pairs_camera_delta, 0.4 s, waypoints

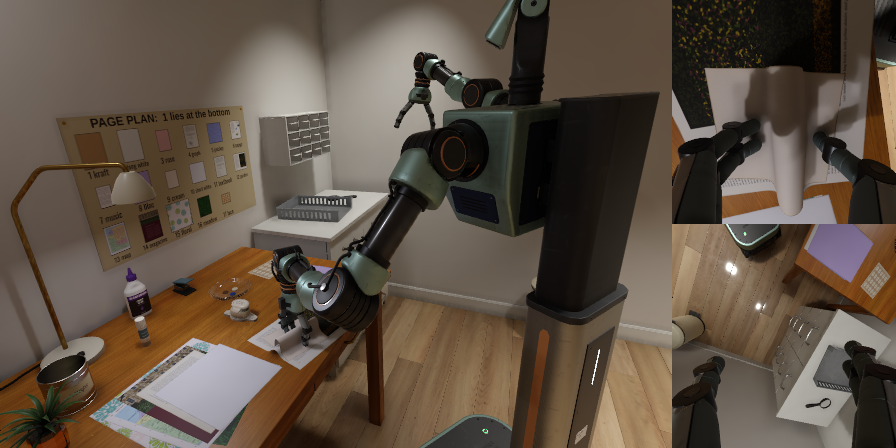R 319 -395 1435, -10 93 35, -99 -7 -8, 126, tips 0 -75 146, 12 74 147, -12 74 147. L -111 314 1013, 6 94 34, 64 22 -74, 56, tips 0 41 145, 12 -34 146, -12 -32 146. Base. Camera 640, -6 -94 -33

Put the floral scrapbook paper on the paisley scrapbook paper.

R: position x=-1 y=+0 z=+0 | L: position x=+0 y=-8 z=-3 rotation rx=-0.2 ry=+0.0 rz=-0.2 grip=-12 thumb thumb_x=+0 thumb_y=-6 thumb_z=+0 index index_x=+0 index_y=+6 index_z=+0 middle middle_x=+0 middle_y=+6 middle_z=+0 | base forward=+0 left=+0 turn_left=+0.0
